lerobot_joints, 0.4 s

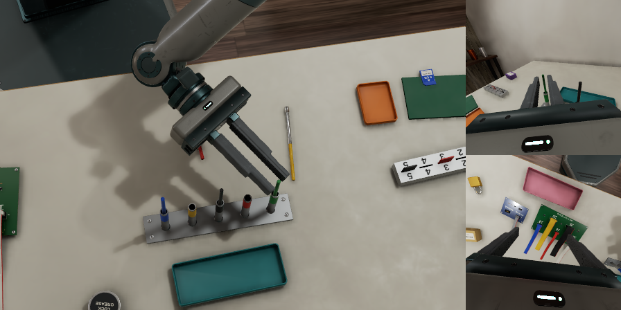R joints 103 58 -93 97 -82 97 -141, 603 -399 175, 0 0 -100, 0 100 0, 128. L joints 99 17 -128 101 -160 97 129, 797 187 132, 89 43 -17, 43 -90 0, 22. Torso joints 638. Camera 1145 -68 1258, -34 17 -93, 34 94 5
{"right_j1.pos": 103.2, "right_j2.pos": 57.8, "right_j3.pos": -93.1, "right_j4.pos": 96.9, "right_j5.pos": -82.1, "right_j6.pos": 97.0, "right_j7.pos": -140.6, "right_grip.pos": 100, "left_j1.pos": 98.6, "left_j2.pos": 17.2, "left_j3.pos": -127.8, "left_j4.pos": 101.0, "left_j5.pos": -160.3, "left_j6.pos": 96.9, "left_j7.pos": 128.7, "left_grip.pos": 17, "t1.pos": 638.2}

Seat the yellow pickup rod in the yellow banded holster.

{"right_j1.pos": 103.2, "right_j2.pos": 57.8, "right_j3.pos": -93.1, "right_j4.pos": 96.9, "right_j5.pos": -82.1, "right_j6.pos": 97.0, "right_j7.pos": -140.5, "right_grip.pos": 100, "left_j1.pos": 106.9, "left_j2.pos": 22.5, "left_j3.pos": -121.8, "left_j4.pos": 104.8, "left_j5.pos": -133.4, "left_j6.pos": 85.4, "left_j7.pos": 106.4, "left_grip.pos": 19, "t1.pos": 637.9}
